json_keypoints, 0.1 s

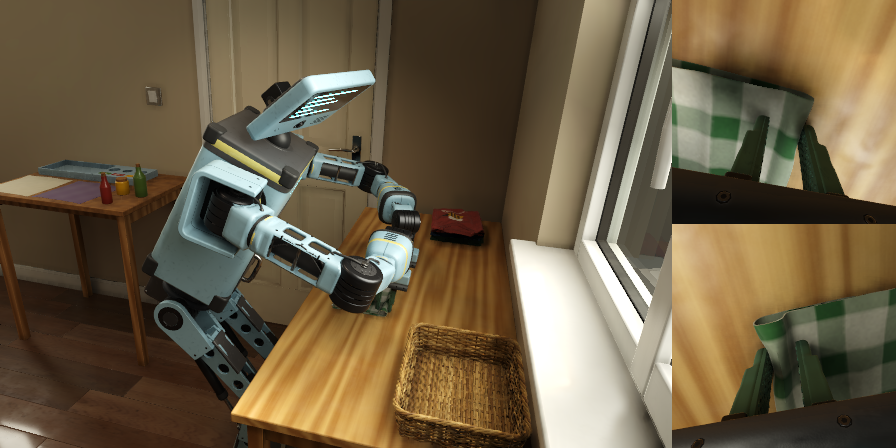R 435 -43 784, -10 1 -100, -99 12 10, 23. L 463 107 784, -9 1 -100, 99 -14 -9, 28. Base. Camera 427 -1261 1508, -10 92 -37, 99 12 3
{"right": {"points": [446.9, -44.8, 903.6, 456.5, -45.7, 782.0, 413.7, -40.5, 786.3]}, "left": {"points": [473.9, 105.4, 903.7, 486.6, 103.7, 782.0, 439.1, 110.6, 786.5]}, "base": [0.0, 0.0, 0.000]}

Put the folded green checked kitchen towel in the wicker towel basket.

{"right": {"points": [445.2, -43.7, 902.4, 452.3, -44.7, 780.9, 412.0, -39.8, 785.4]}, "left": {"points": [471.9, 105.7, 902.5, 477.4, 104.9, 781.1, 439.8, 110.4, 785.4]}}
